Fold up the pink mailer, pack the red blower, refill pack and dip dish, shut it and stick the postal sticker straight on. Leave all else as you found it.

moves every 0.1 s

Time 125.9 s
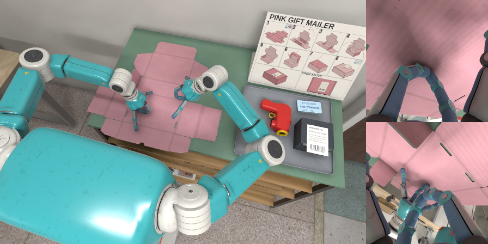C564 R495700377444581517471500404126t500406610i501500621m500592611r492500623e563680312 L456722374525597493528500596126t500595609i504500620m500408611r495500621e372659388

hold
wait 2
L489480503498500494500
L477455507496500487500
R499498500 L472441508495500483500e440480493
L474445506495500484500e446481489
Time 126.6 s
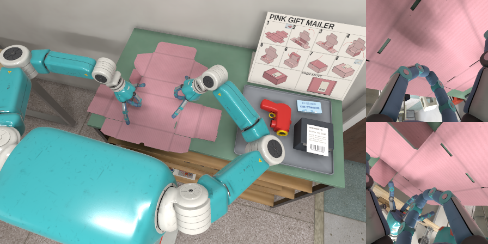C564 R495700377443581517472500404126t500406610i501500621m500592611r492500623e563679312 L450710376537592489528500596126t500595609i505500621m500408611r494500622e355654386

L485465504497500490500
L494488501
hold
hold
hold
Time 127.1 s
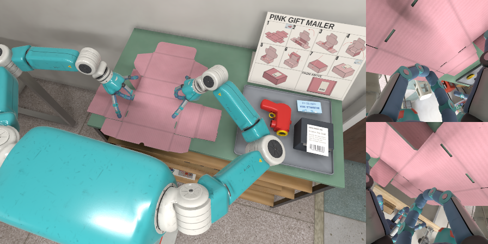C564 R495700377443581517471500404126t500406610i501500621m500592611r492500623e563679311 L445698377548587486528500596126t500595609i505500621m500408611r494500623e347651384

hold
L500499499
L500499498
hold
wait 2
Lt500494505i500500499
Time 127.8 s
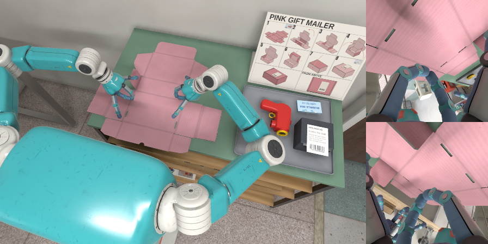C564 R495700377443581517472500404126t500406610i501500621m500592611r492500623e563679311 L445698377548587486528500596126t500595609i505500621m500408611r494500623e347651384

Lt500500501i502500501
Lt500501499i503500501
Li503500502
Lt500500499
hold
Lt500501500
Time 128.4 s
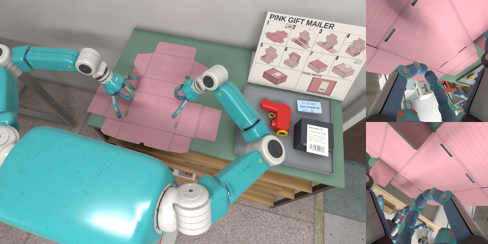C564 R495700377443581517471500404126t500406610i501500621m500592611r492500623e563679311 L445698377548587486528500596126t500594610i509500623m500408611r496500622e347651384

hold
Lt500500501
Lt500498501
hold
hold
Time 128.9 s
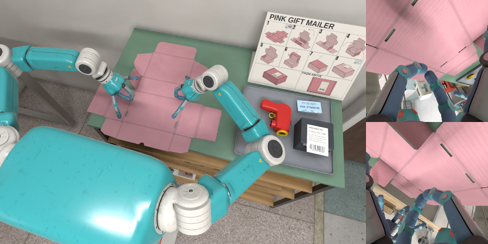C564 R495700377443581517471500404126t500406610i501500621m500592611r492500623e563679311 L445698377548587486528500596126t500593611i509500623m500408611r496500622e347651384

Rt500506505i502500500r506500497 Lt500501499
Rt500499500i506500501r505500498
Ri506500502
Rt500497498i504500501
Rt500501500r502500499
Ri501500500
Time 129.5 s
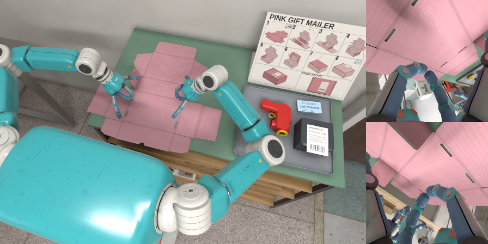C564 R495700377443581517471500404126t500406610i508500623m500592611r496500621e563679311 L445698377548587486528500596126t500594610i509500623m500408611r496500622e347651384

hold
Rt500499499
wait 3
Rt500499500
R500498498
hold
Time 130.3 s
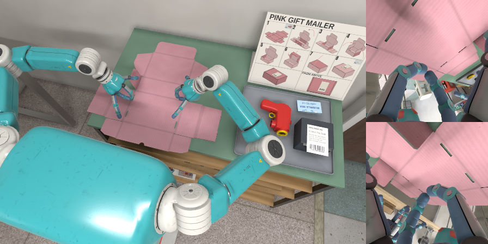C564 R495700377443581517472500404126t500405609i509500623m500592611r496500621e563679311 L445698377548587486528500596126t500594610i509500623m500408611r496500622e347651384

Rt500502501
hold
Rt500501500
R503500497t500499499 L495500501
R522505488 L474505509499500498500
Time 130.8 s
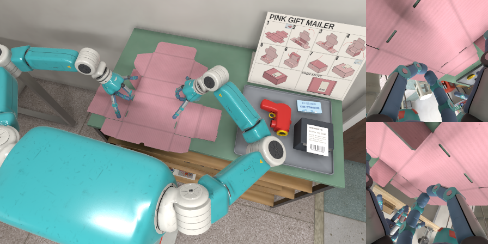C564 R497701376443581517472500404126t500406610i509500623m500592611r496500621e563679311 L443699377548586486529500596126t500594610i509500623m500408611r496500622e346651384

R544511479500499500500 L450510518499499497500
R553513474 L438513521499499497500
R554514473500499500500 L437513522499499496500
R554515473500499500500 L438514522499499496500
R553516474500499500500 L439515522499499497500
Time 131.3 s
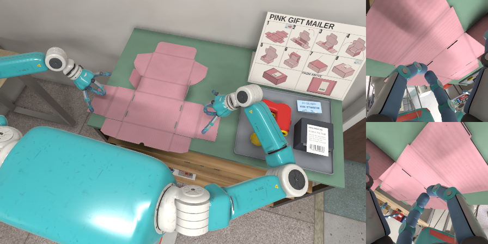C564 R526709362443581516473500404126t500405609i509500623m500592611r496500621e575678288 L410707389554583485526500596126t500594610i509500623m500408611r496500622e318652368

R546524478500499500500 L445522519499499497500
R536532483500499500500 L455530516
R519533491 L474533509500500499500
R505527498 L492530503
R499515500 L500518499
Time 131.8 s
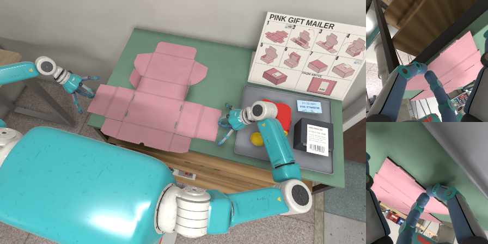C564 R539724357443580515474500403126t500405609i506500622m500592611r495500621e576681277 L395722395557581485526500597126t500594610i509500623m500408611r496500622e310656359

L501505499
Ri505500503
Ri509500504
Ri512500506
Ri516500506
R497502499i518500507 L501499499
R495502498i520500507 L504499497
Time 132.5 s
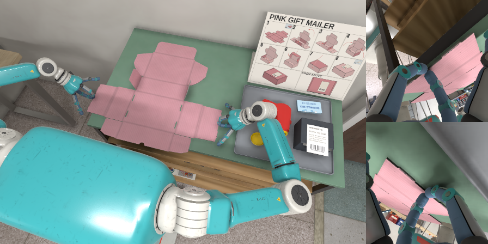C564 R539724357443581516474500403126t500406610i506500622m500592611r494500622e576682277 L395723395557581485526500597126t500594610i509500623m500408611r496500622e310657360

R492503498i520500507 L506499495
R490504497i520500507 L507499494
R491503497 L505498496i499500500
R493503497i519500506 L504497497i497500499
R494503497i517500506 L503497498i493500498
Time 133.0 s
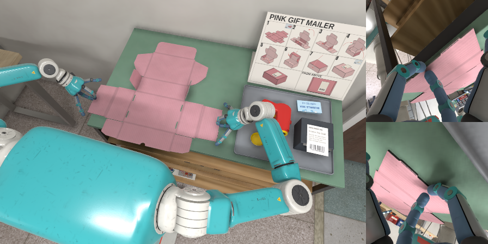C564 R537723356444581516474501403126t500406610i510500624m500592611r496500621e576681277 L397722393556581485525500597126t500594610i512500624m500408611r496500621e311657360

Ri514500505 Li490500496
Ri511500505 L503498498i487500494
Ri508500504 L503498498i484500492
Ri505500503 Li482500490
Ri502500502 Li482500489
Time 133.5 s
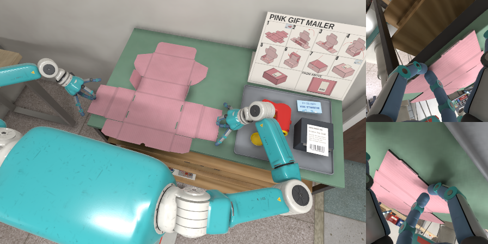C564 R537722356444581516474501403126t500405610i511500624m500592611r496500621e576681277 L396722393556581485525500597126t500594610i508500623m500408611r496500621e311656360

Ri501500502 Li483500489
R494500498i499500501 L505495498i484500490r501500499e503497503
R492494498i498500500 L506490497i485500491r502500498
R491486499i496500499 L508483497i486500493r503500498
R489480501i491500495 L510479496i488500495r504500498
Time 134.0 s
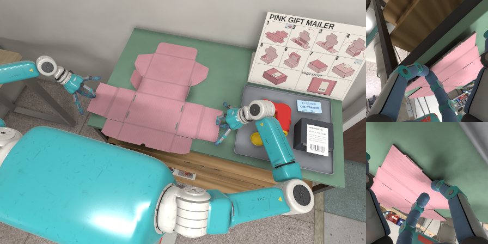C564 R536719356444581515474500403126t500405610i519500628m500592611r496500621e577680277 L397717393556581485525500597126t500594610i505500621m500408611r495500621e311654360

R486476502500500500500i485500493e500497509 L513476496500501500500i491500497r505500497
R483476503500500498500e500496511 L516477494500501502500i494500499r506500497
R477478505497499491500 L521480493502501510500
R470481507493499479500 L526483491505501523500i505500502r501500500
R480483503496499487500i479500492 L515484494504500515500i510500503r501500500
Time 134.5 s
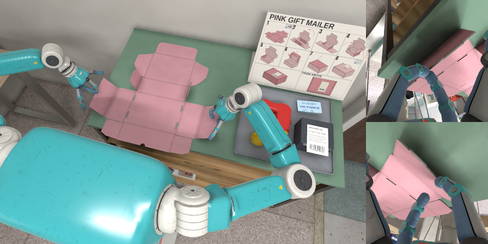C564 R530708357461591510474500403126t500406610i525500629m500592611r496500621e577673287 L404706391541591489526500597126t500594610i504500622m500408611r495500621e317649367

R497486497502499506500 L496488498499500496500i513500504
R507489494503500510500 L490491499498500491500i505500502
R503495496 L496495498i498500500
Li495500498
Li495500498
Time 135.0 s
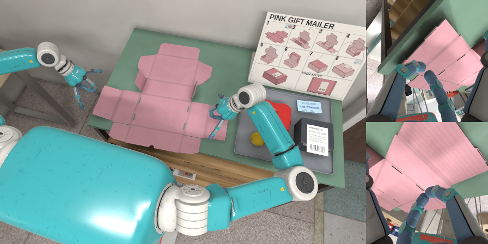C564 R530705357455589511475500403126t500405609i506500622m500592611r495500621e578672285 L404703391545589488526500597126t500594610i511500624m500408611r496500621e315647364

hold
R499498498 L499498498
R491498484501494506500 L499498482498506494500i499500500
R480497462503486513500 L498497457495514487500
R468499450503481511500 L502499442496519489500
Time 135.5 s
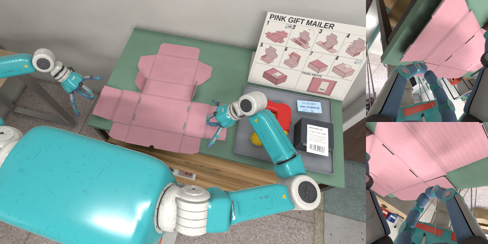C564 R525704349446584508484500401126t500405609i506500622m500592611r495500622e579673278 L403703382551584480536501593126t500594610i509500623m500408611r496500621e311647360

R460505452501481505500 L510504438498519495500
R463522466500485502500 L515521451499515498500
R470539480500490501500 L515540467500510500500
R480541490500495500500 L511542481500505500500
R490534497 L506534492500502500500
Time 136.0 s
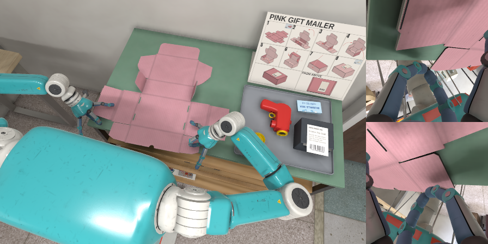C564 R507720332441581495509500400126t500405609i506500622m500592611r495500622e576682274 L410719358548581466557500582126t500594610i509500624m500408611r496500621e314658364

R497520500 L502520498
R500507500500500500500 L500507499
L500501500
Li504500502
Li506500503
R503491500500500497500 L503490499501499503500i508500504
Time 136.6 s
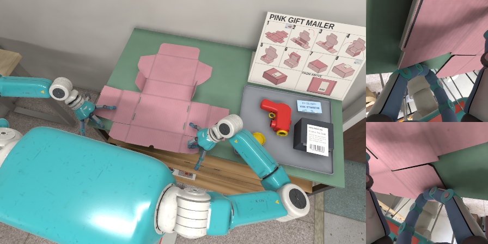C564 R507724333442581496509501400126t500405609i502500620m500592611r492500623e575685274 L411722358548581467557500582126t500594610i506500622m500408611r495500622e315661364

R509477501500499493500 L509476497504498506500i511500505
R518476504501498486500 L518475494508496512500i504500502e527486524
R527486506502498479500 L524485492511495518500i498500499
R522494506502499482500 L520493494510495515500i495500497
R510497502 L509497498i495500498
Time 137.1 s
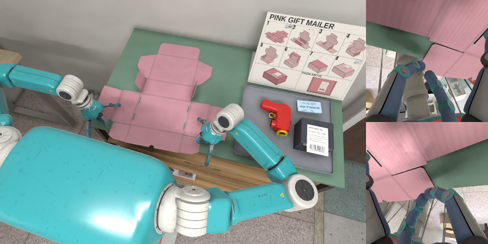C564 R517716335463593496511500401126t500405609i504500621m500592611r493500623e578675279 L419714356532593480553500585126t500594610i513500625m500408611r496500621e331657377

R501497499500500498500 Li497500498
R499498499 L499499499500500500500i498500499
Rt500507506i498500499
Rt500505504i502500501
Rt500499499i504500502
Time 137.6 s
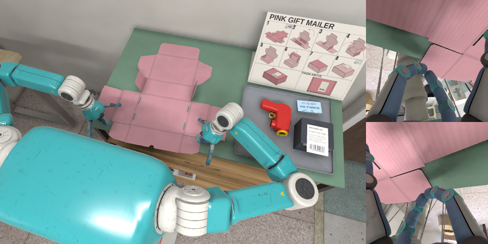C564 R518716335466594496511500401126t500410613i504500621m500592611r493500623e578675280 L419714356529594483551500586126t500594610i509500623m500408611r496500621e332657377

hold
hold
hold
hold
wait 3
R500507499500500501500 L500507499499500499500
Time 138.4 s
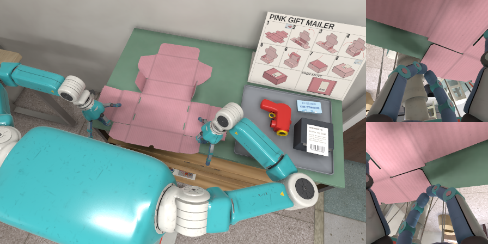C564 R518716335466594496511500401126t500406610i508500623m500592611r496500621e578675280 L419714356530594482551500586126t500594610i509500623m500408611r496500621e332657377

R500515499500500503500 L501515499499500498500
R499519499500500504500 L502519499499500497500
R499517500500500503500 L502517500499500497500
R500510500 L501510500499500498500
R500503499i502500501
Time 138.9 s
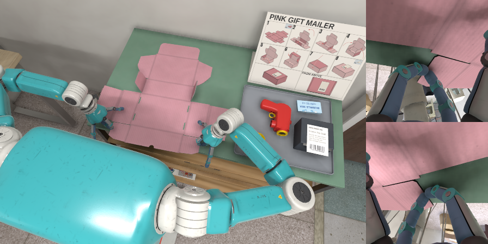C564 R517724335462592496511500401126t500406610i505500622m500592611r495500622e577679277 L420722356533592481551500586126t500594610i507500622m500408611r496500621e331663376

Ri506500503 Li503500502
Ri509500504 L500501499i505500504
R499502499i513500506 Li506500504
R497502500i516500507 L503501498i508500505
R493502501i517500507 L507501497i511500505
R491502501i518500507 L509502498i513500506
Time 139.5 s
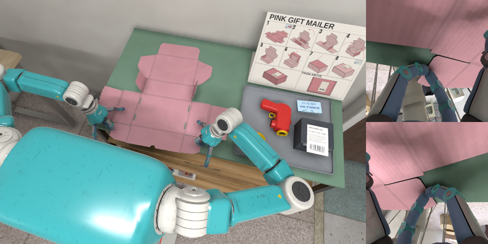C564 R516723335462592496511500401126t500406610i508500622m500592611r495500621e577679278 L421722355533592481551500586126t500594610i507500623m500408611r495500622e332663377

R491502501i519500507 L508502498i514500506
R492503501 L508502499i514500505
R494503502i512500505 L506502500
Ri506500504 Li508500504
R496505502500500502500i500500502 Li504500503
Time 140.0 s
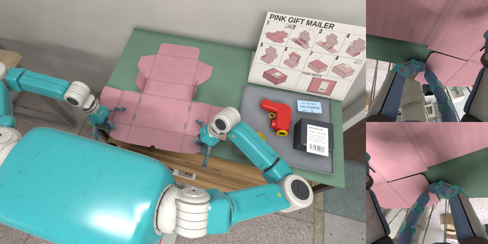C564 R515722335463593496511500401126t500406610i513500624m500592611r496500621e577679280 L423721355533592481551500586126t500594610i512500624m500408611r496500621e334664378

Ri495500501 Li499500502
Ri491500499 Li496500501
R495504501500499503500i490500499 L504503501499501498500i493500500
R495503501499499510500i488500496 L504502501495501492500i491500498
R496501501499499517500i487500494 L503500501492500486500i490500496
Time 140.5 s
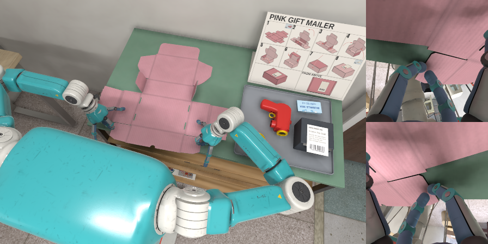C564 R516722335456590495511499401126t500406610i510500626m500592611r496500621e577679278 L422721355538589476551501586126t500594610i510500625m500408611r496500621e332664376

R496500501499499520500i487500493 L502499501490500483500i488500494
R495498501498500520500i489500494 L502498501491500483500i488500493
R490497502499500514500i491500494 L499497503494500487500i489500493
R483497502500501508500i490500494 L494496506497501492500
R475497503501502504500 L487496509499503496500i486500492
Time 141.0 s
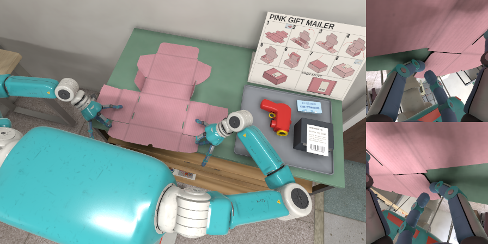C564 R514721336437578493510499400126t500406610i514500626m500592611r496500621e576683274 L419720357554578467552500586126t500594610i513500625m500408611r496500621e320665368

R471497503501502502500i487500494 L483496510500503498500i483500491
R474497502501502502500 L485497509500503498500i482500490
R482497502t500499500i490500495 L488497507t500501499i484500490
R489495501500501503500t500502502i491500495 L494495503498501498500t500499501i486500492
R494492500500500504500t500505504i491500494 L500492500497501497500t500496504i488500493r502500499e498496499
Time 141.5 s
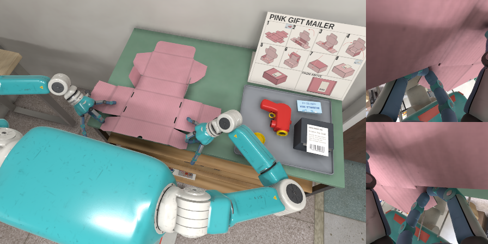C564 R504720337435576496506500400126t500405610i509500623m500592611r496500621e574686278 L412719362555576464555500584126t500595609i506500622m500408611r495500622e314661363

R495487500500500504500 L504487498498501497500t500493507i490500495r502500498
R493482501t500503503i491500495 L507482497499500498500t500491508i491500496r503500498
R488480502500500500500t500501501i491500495 L511480496500500500500t500493505i493500496r504500497
R484479503500500498500 L515478495501501502500
R479479504500499496500 L521479493502501504500
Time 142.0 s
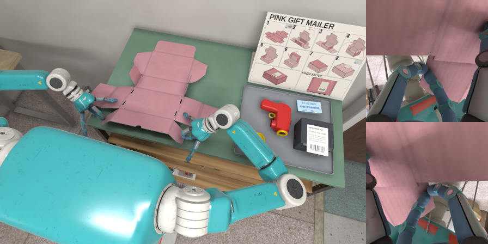C564 R499711339435576497505501400126t500403608i511500624m500592611r498500620e574684281 L416709361554576465555500584126t500592612i509500624m500408611r498500620e316657365

R475480504500499494500t500499499 L525481492503501505500t500506495i500500499r499500501
R473485505500499494500t500500499i488500493r495500503 L526485491503501504500t500507493
R474489505499499495500t500502502r491500506 L526489491502501504500t500506494i496500497
R473492506t500501501r489500507 L527492490t500501499i486500494r497500502
R472496506t500502502r498500501e484508528 L528495491t500498502i493500497r498500501
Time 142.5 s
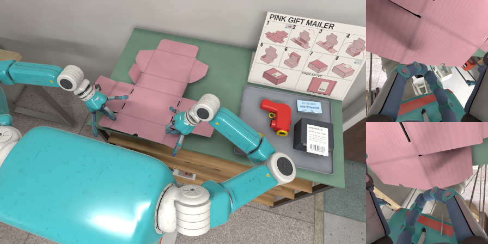C564 R485705342441581496506500400126t500403608i501500618m500592611r490500625e570682298 L430704357549581468555500583126t500601604i507500622m500408611r496500621e330657376

R472503507t500502502r504500497 L527503492t500496504i499500500
R473510507r506500496 L527510492t500495505i501500501r501500500
R477516506 L523516492e526512509
R481521505 L519522494t500497502
R486525503 L513525496t500498501
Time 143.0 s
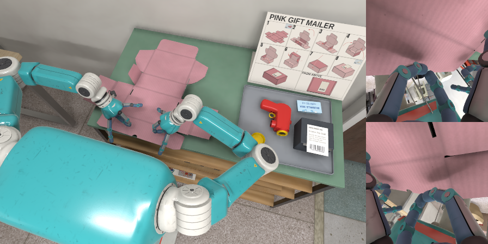C564 R473714345441581496506500400126t500405609i500500618m500592611r492500623e561689307 L443713354549581467555500583126t500595610i508500623m500408611r496500622e344663382

R491521501 L507522497
R499489499 L500489498
R506458499 L495457503t500501499i501500500
R517456513500506500500 L493456521501494500500
R526471531500513500500 L493471540500487500500t500501500
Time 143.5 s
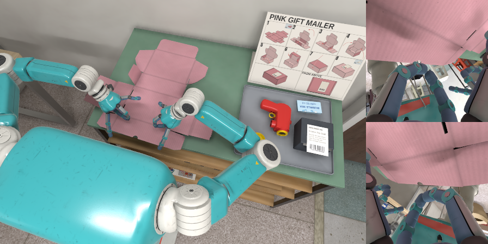C564 R475705348441581499502500400126t500405609i501500618m500592611r492500623e561685309 L442704357550581470552500585126t500595609i509500623m500408611r496500622e343659382

R532485543500517500500 L494485553500483500500
R532493544500517500500 L495493554500483500500
R521497528500511500500 L497497534500489500500t500499501
L499499511
L500499500
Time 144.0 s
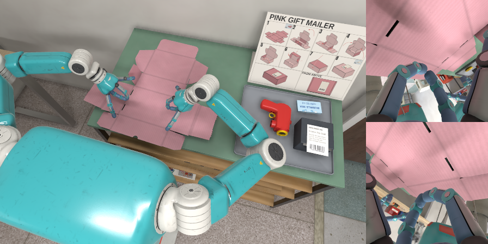C564 R487701365442581511480500402126t500405609i501500618m500592611r492500623e564681309 L440700378556581481532500595126t500595610i509500623m500408611r496500622e338656380

Lt500499500
R500499499t500502502i508500506
Rt500501500
Lt500501499
hold
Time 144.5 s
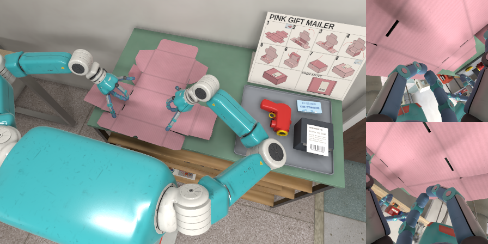C564 R487701365442581512480500402126t500406610i508500623m500592611r495500622e564681309 L440700378556581481532500595126t500594610i509500623m500408611r496500622e338656380

hold
Rt500499500 L499499499500499500500
Rt500499500
hold
hold
hold
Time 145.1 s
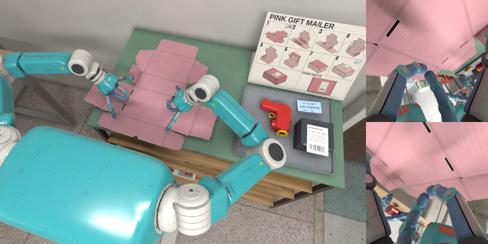C564 R487701365442581511480500402126t500405610i508500624m500592611r495500621e564681309 L440700378556581482531500595126t500595609i509500623m500408611r496500622e338656380

R524501494501502501500 L513510493504501513500e533489513
R548503488501505501500 L525522487509501525500e564487521
R560505484500505502500e525497451 L529530487509501524500e567495517
R558505484500505502500e520496453 L521534490507500517500i499500500
R555505485500505501500 L509523494504500509500
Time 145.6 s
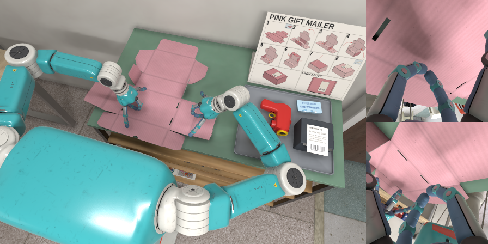C564 R514704359442579517472500404126t500405610i508500624m500592611r496500621e574679290 L450715373525596491532500595126t500595609i509500623m500408611r496500622e363654387

R555506486501504501500 L504505497
R549519486501503502500
R539531489501503503500 L499499500500500500500
R524536493
R510533497500500501500
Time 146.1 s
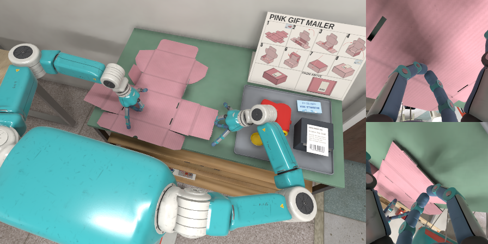C564 R534716353440577521468500405126t500405610i508500624m500592611r496500621e577680272 L451715373524597492532500595126t500595609i508500623m500408611r496500622e366654387

R502519499500500501500
R500505500
hold
hold
R495500498 L499505497
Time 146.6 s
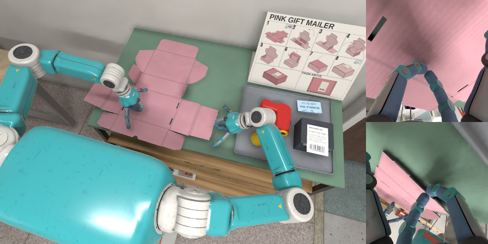C564 R534721353439576521468500405126t500405610i508500624m500592611r496500621e576683271 L450715373525597492532500595126t500595609i508500623m500408611r496500622e366654387

R492501498 L498510495
R493500499 L498510496
R495499500 L499509499
R496498501 L500509499
R496498501 L500508499
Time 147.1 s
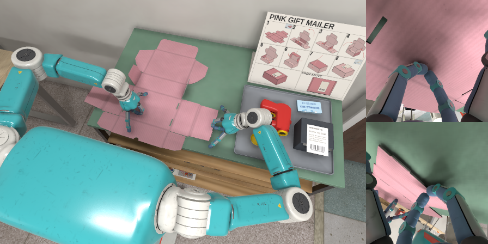C564 R531722354439576521468500405126t500405610i508500624m500592611r496500621e576683272 L450721372525597492532500595126t500595609i507500623m500408611r496500622e366658387

R497497500 L500507500i501500500
R498495500 L500507499i503500502
R498492500500500499500i499500499 L501506499i506500504
R497489501499500498500i497500498 Li507500505
R494484502499500496500i496500497 Li508500505
